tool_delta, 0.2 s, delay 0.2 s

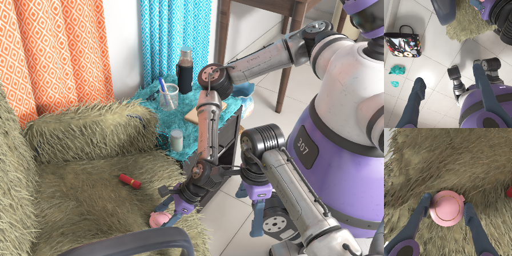R -53 951 766, -59 80 -9, -12 3 99, 68. L 160 725 612, 0 100 0, -19 0 98, 100. Camera 1054, 2 62 78, 100 -4 0

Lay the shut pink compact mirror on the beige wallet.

R502506495500500500490 L500500500
